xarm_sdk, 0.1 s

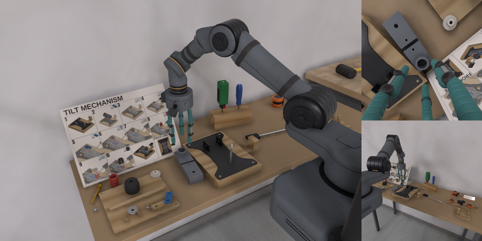R 636 161 116, 0 0 -100, -1 100 0, 56. Base. Camera -222 582 772, 77 -38 -52, -47 -88 -5
arm.set_servo_cartesian([635.8, 160.8, 116.5, 179.9, -0.2, -179.6])
arm.set_gripper_position(375)
base.move(0.0, 0.0, 0.0)

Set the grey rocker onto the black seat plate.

arm.set_servo_cartesian([635.1, 162.9, 99.5, 179.9, -0.2, -179.6])
